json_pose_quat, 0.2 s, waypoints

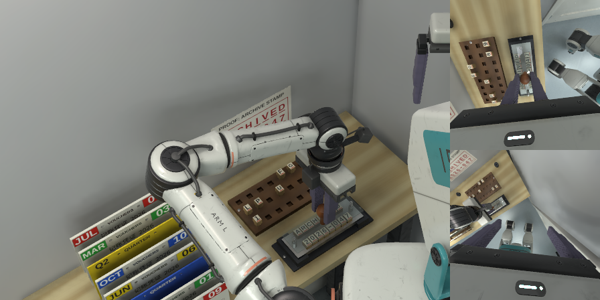R 440 -32 1188, 0 0 -100, 0 -100 0, 128. L 416 194 863, 0 1 -100, -77 -63 0, 28. Camera -490 201 2149, 63 13 -76, 10 -99 -9
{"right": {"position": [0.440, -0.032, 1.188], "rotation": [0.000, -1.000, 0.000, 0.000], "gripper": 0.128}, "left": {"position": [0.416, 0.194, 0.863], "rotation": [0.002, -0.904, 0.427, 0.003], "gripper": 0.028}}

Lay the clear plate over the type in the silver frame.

{"right": {"position": [0.439, -0.033, 1.188]}, "left": {"position": [0.416, 0.194, 0.864], "rotation": [0.002, -0.905, 0.426, 0.003], "gripper": 0.044}}
